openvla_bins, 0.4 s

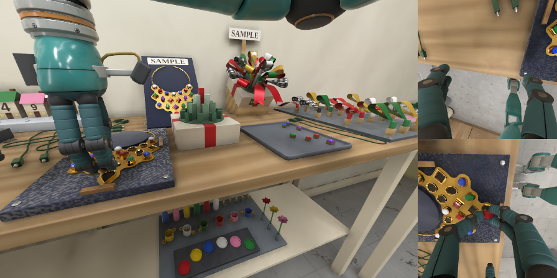R -157 28 219, -1 92 38, 37 36 -86, 9, tips 0 -15 146, 12 11 147, -12 11 147. L -324 4 143, -25 92 31, 92 12 37, 126, tips 0 75 145, 12 -74 147, -12 -74 147. Base. Head -16 23. Camera 1010, 0 -92 -38

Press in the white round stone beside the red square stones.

128 129 129 128 128 128 0 128 128 128 128 128 128 128 128 128 128 128 128 128 128 128 255 128 128 128 128 128 128 128 128 128 128 128 128 128 128
